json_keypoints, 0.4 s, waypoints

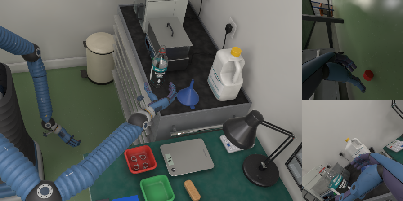R 876 -224 974, 23 97 0, 97 -23 0, 100, tips 15 -16 141, 23 99 143, 6 99 142, -10 100 137. L 507 175 73, 63 23 -74, -34 94 0, 55, tips 15 -6 144, 23 -77 142, 6 -77 142, -10 -77 138. Camera 411 -1234 2100, 27 61 -74, 95 -28 12
{"right": {"points": [849.0, -340.9, 973.8, 817.3, -210.4, 973.7, 934.7, -237.6, 974.0], "thumb": [15.1, -16.2, 141.1], "index": [23.4, 99.1, 142.5], "middle": [6.0, 99.4, 142.1], "ring": [-10.5, 100.0, 137.4]}, "left": {"points": [431.3, 147.9, 162.2, 494.0, 210.9, 73.2, 519.6, 139.9, 72.9], "thumb": [15.2, -6.4, 143.6], "index": [23.1, -76.9, 142.1], "middle": [5.6, -76.9, 142.5], "ring": [-10.4, -77.5, 137.7]}}

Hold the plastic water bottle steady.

{"right": {"points": [848.9, -341.0, 974.0, 817.4, -210.5, 973.8, 934.5, -237.6, 974.1], "thumb": [15.2, -15.8, 141.8], "index": [23.4, 99.3, 142.5], "middle": [6.0, 99.6, 142.1], "ring": [-10.5, 100.2, 137.4]}, "left": {"points": [441.3, 160.0, 116.1, 510.8, 215.6, 28.2, 529.9, 147.4, 28.6], "thumb": [15.2, -8.0, 143.4], "index": [23.0, -74.8, 142.1], "middle": [5.6, -74.8, 142.5], "ring": [-10.4, -75.8, 137.7]}}
